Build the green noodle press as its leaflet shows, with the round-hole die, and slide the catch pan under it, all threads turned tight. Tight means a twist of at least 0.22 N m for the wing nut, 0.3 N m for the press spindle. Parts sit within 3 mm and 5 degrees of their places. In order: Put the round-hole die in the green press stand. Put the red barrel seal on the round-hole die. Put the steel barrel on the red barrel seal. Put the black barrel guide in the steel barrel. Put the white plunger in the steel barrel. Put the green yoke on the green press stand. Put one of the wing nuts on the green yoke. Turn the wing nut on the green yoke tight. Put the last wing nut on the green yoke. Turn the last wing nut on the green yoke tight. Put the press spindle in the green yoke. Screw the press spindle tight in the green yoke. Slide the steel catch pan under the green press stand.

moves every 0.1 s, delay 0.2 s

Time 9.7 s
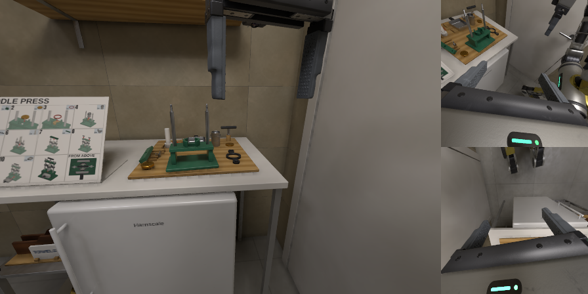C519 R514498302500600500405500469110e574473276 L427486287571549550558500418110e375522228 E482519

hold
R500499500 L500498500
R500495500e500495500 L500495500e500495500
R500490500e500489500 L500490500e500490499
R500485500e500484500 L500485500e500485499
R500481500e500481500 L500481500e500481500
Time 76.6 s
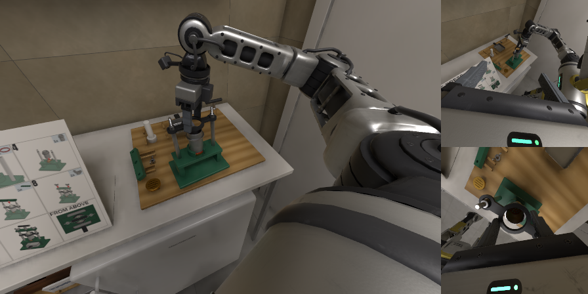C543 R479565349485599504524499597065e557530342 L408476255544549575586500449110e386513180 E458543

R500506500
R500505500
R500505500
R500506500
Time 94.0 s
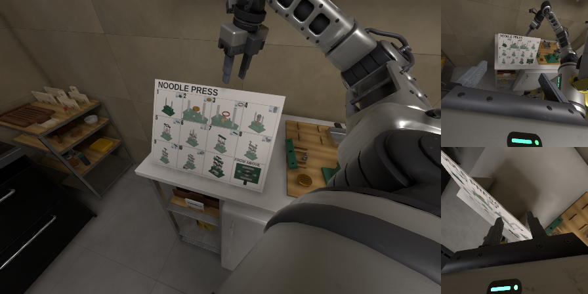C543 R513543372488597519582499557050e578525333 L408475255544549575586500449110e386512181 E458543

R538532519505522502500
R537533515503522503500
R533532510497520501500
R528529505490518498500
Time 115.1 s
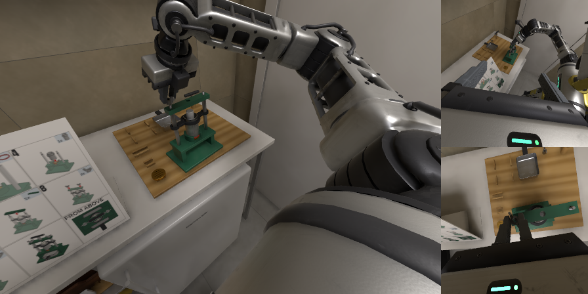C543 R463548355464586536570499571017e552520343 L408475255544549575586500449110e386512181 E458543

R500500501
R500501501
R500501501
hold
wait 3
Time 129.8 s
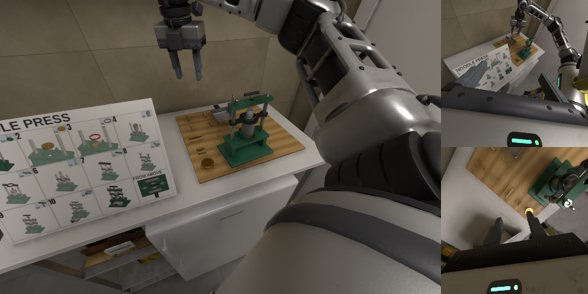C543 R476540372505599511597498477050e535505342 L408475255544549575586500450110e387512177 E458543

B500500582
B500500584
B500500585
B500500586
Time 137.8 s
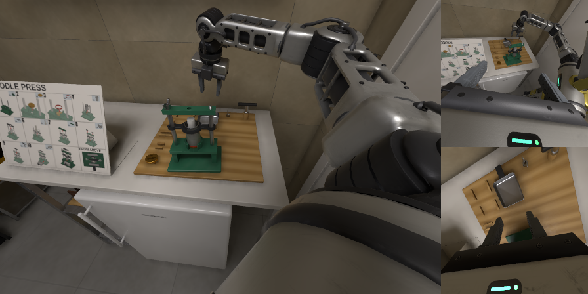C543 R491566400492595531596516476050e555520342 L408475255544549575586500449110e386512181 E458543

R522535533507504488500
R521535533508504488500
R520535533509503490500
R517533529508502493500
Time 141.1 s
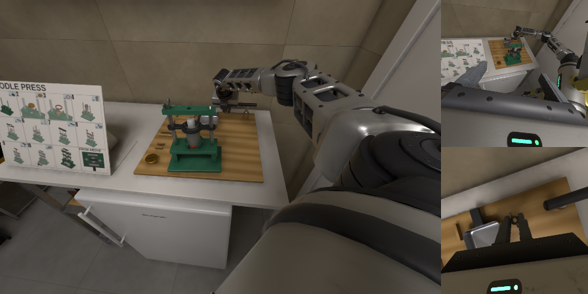C543 R505596424507587549599501484017e547530344 L408475255544549575586500449110e386512181 E458543

R479465460497491502500e521484496
R478467459496490502500e516486496
R478466459496489501500
R478467459496487501500
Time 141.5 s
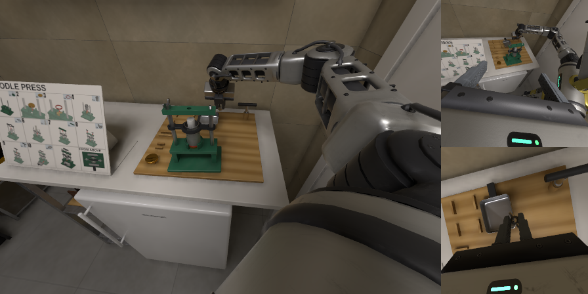C543 R496582406499589547600503497017e557523342 L408475255544549575586500449110e386512181 E458543

R478467459495486501500
R478467459495486501500
R478466459495487501500
R478466458495487501500
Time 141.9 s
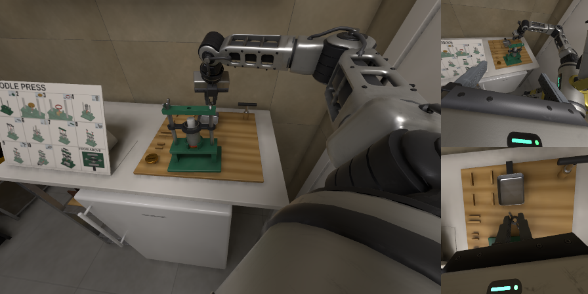C543 R487567389489591540599505516017e560519341 L408475255544549575586500449110e386512181 E458543

R478466458496488501500
R478466459497489501500e490485500
R478467459497490500500e487483500
R478467459497491500500e485480499
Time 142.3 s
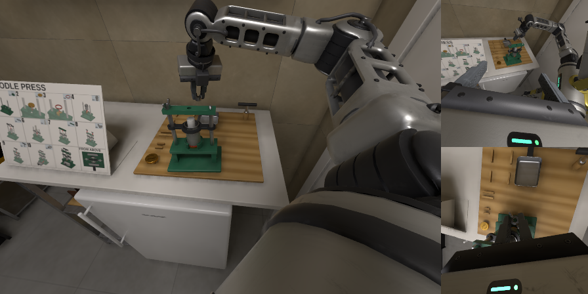C543 R478553371481593533594507533017e559514340 L408475255544549575586500449110e386512181 E458543

R480470461497493500500e484482499
R482474464498495500500
R486486472498496500500
R490498481499497500500
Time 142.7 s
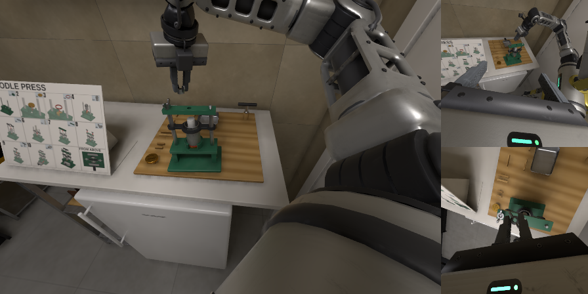C543 R470540354478594528590508542017e552506340 L408475255544549575586500449110e386512181 E458543

R495505490
hold
hold
R500500500
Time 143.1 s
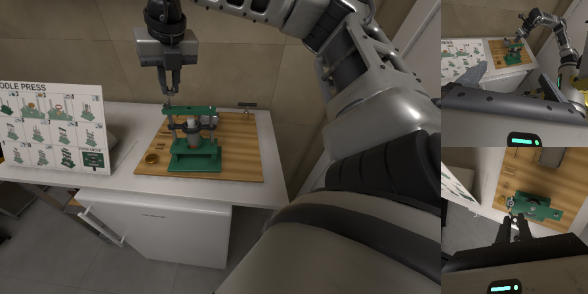C543 R467540349478594526589509545017e549506340 L408475255544549575586500449110e386512181 E458543

hold
B500500495
B500500484
B500500469
R501500501 B500500455
R502500501 L501500501 B500500443
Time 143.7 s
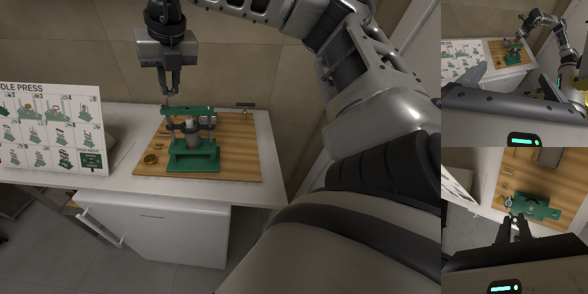C543 R467540349478594526589509545017e551506340 L408475255544549575586500449110e385512183 E458543

L501500501 B500500434
B500500429
B500500427
B500500427
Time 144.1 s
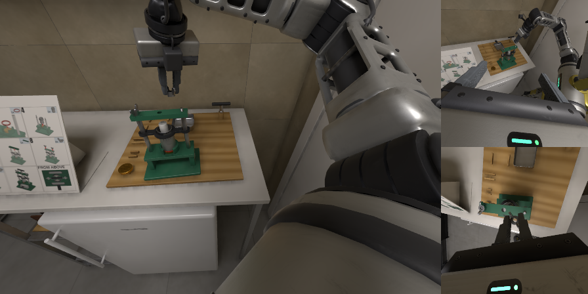C543 R468540349478594526589509545017e553506339 L408475255544549575586500449110e385512184 E458543

L500500500 B500500431
B500500438
B500500449
B500500461
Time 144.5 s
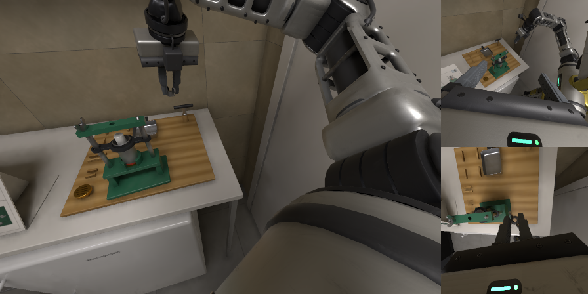C543 R468540349477594526589509545017e552506339 L408475255544549575586500449110e385512184 E458543

B500500475
R499499499 L499500499
R498499499 L499500498 B506500499
B512500501
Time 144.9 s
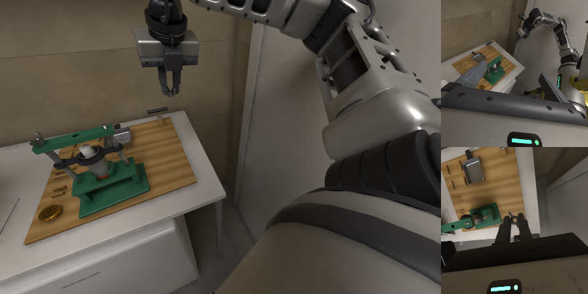C543 R468540349478594526589509545017e550506340 L408475255544549575586500449110e386512181 E458543

B513500500
B507500502
B501500510
B499500523
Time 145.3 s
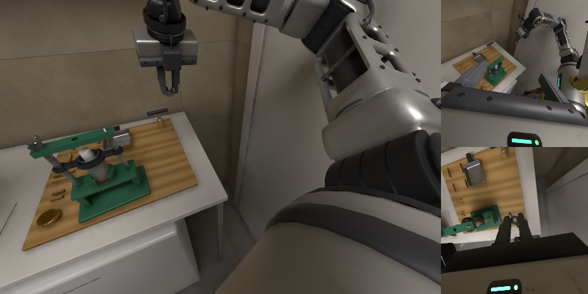C543 R467540349478594526589509544017e550505340 L408476255544549575586499449110e386512180 E458543

B499500538
R498501501 L498500500 B500500551
B500500561
R499500499 B500500568
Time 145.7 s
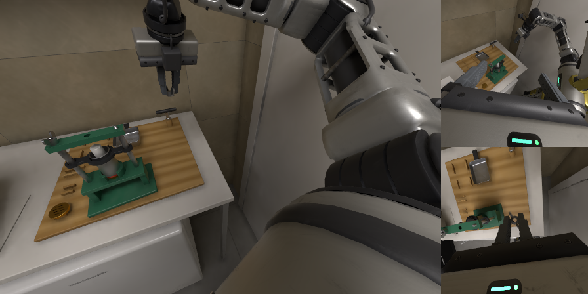C543 R467540349478594526589509545017e547506341 L408475255544549575586500449110e387512178 E458543

L500500499 B500500573
B500500575
B500500573
B500500568
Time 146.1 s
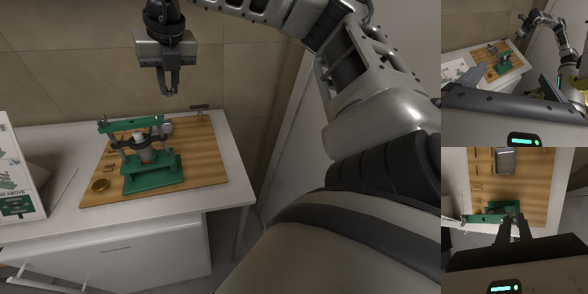C543 R467540349478594526589509545017e546506341 L408475255544549575586500450110e387512177 E458543

B500500561
B500500552
B500500541
R501499500 B500500527
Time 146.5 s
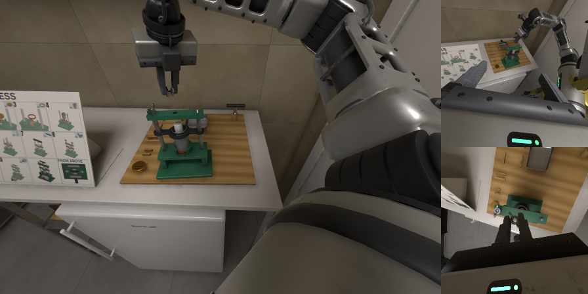C543 R467540349478594526589509544017e547506341 L408475255544549575586500449110e387512179 E458543

L501500501 B500500512
R502500501 L501500502
hold
hold
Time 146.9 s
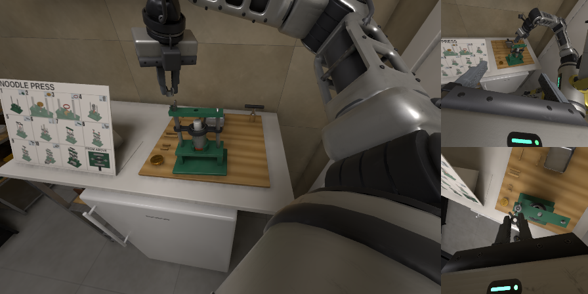C543 R467540349478594526589509545017e549506340 L408475255544549575586500449110e386512181 E458543

hold
R514497501502500500500
R530495503505500500500
R543500505508500500500
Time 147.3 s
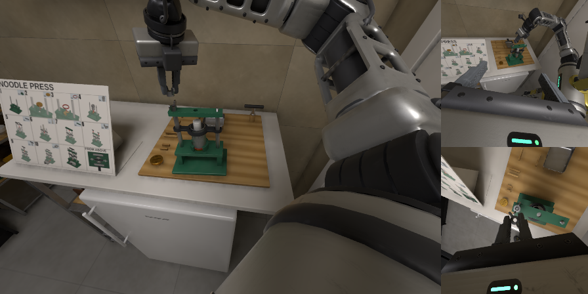C543 R468540349478594526589508545017e552506340 L408475255544549575586500449110e386512181 E458543

R549508506510499500500
R548514505510499500500
R541516504508500500500
R528518503505500500500
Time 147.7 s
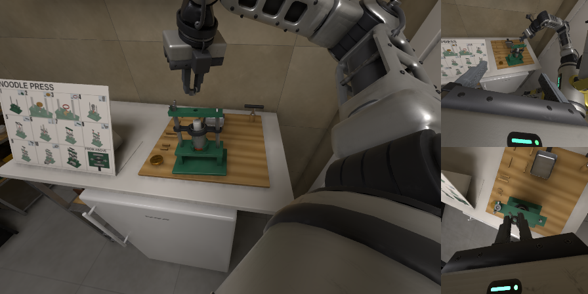C543 R486541351477589538589503546017e571513336 L408475255544549575586500449110e386512181 E458543

R515518502503500499500
R505511501
R501504500
hold
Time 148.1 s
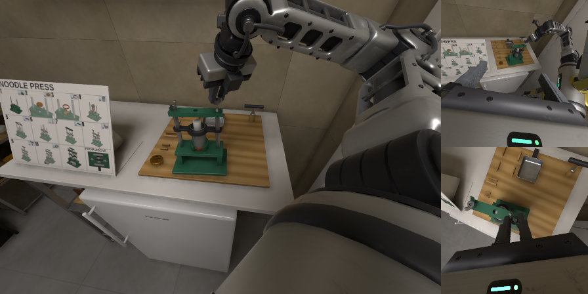C543 R497549353477587544589500546017e579519332 L408475255544549575586500449110e386512181 E458543

hold
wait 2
R500500500500501501500
R500501501499502502500
R499502501
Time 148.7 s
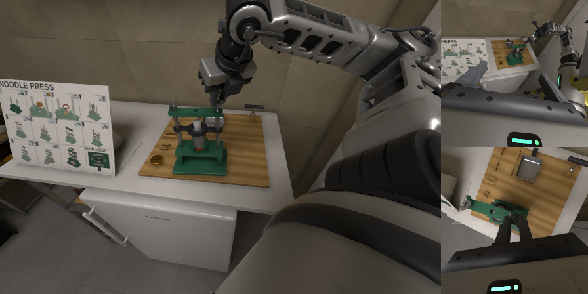C543 R497549352477587544589500546017e579519332 L408475255544549575586500449110e386512181 E458543

R499502501
R500503500
R500504500
R500505500
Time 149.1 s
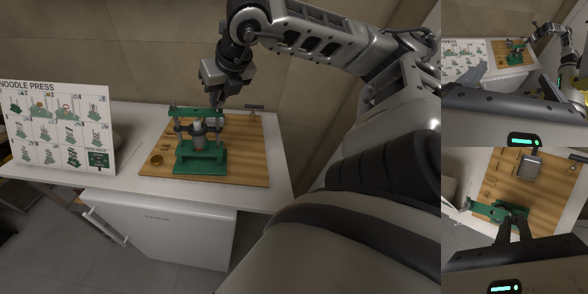C543 R497550353476587544590502545017e580519332 L408475255544549575586500449110e386512181 E458543

R500505500
R500504500
hold
hold
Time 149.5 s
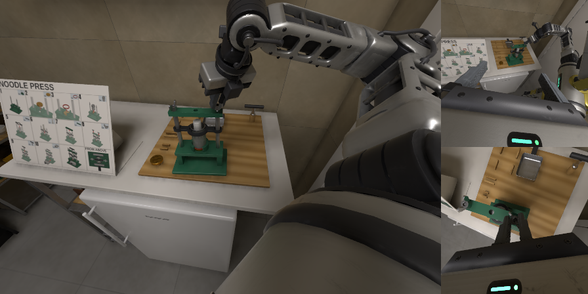C543 R497552353477587544589501545017e580520332 L408475255544549575586500449110e386512181 E458543

R500501500500501500535
hold
hold
hold
